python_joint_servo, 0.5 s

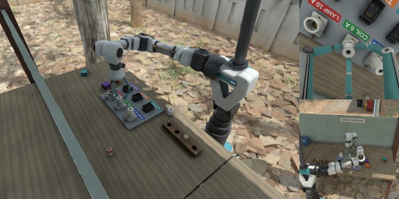R joints 110 68 -83 94 -85 105 113, 540 -370 83, 0 1 -100, -5 100 1, 39, tips 0 -26 199, 22 13 199, -23 12 199. Torso joints 204. Base. Camera 897 378 775, -46 -60 -65, -80 60 1
arm.servo_j([1.926, 1.193, -1.450, 1.640, -1.491, 1.836, 1.977])
arm.gripper.move(0.039)
arm.move_thumb(0.000, -0.026, 0.199)
arm.move_index(0.022, 0.013, 0.199)
arm.move_middle(-0.023, 0.012, 0.199)
torso.move(0.204)
base.move(0.000, 0.000, 0.000)

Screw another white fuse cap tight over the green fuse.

arm.servo_j([1.901, 1.189, -1.423, 1.636, -1.500, 1.849, 0.835])
arm.gripper.move(0.044)
arm.move_thumb(0.000, -0.029, 0.199)
arm.move_index(0.025, 0.014, 0.199)
arm.move_middle(-0.025, 0.014, 0.199)
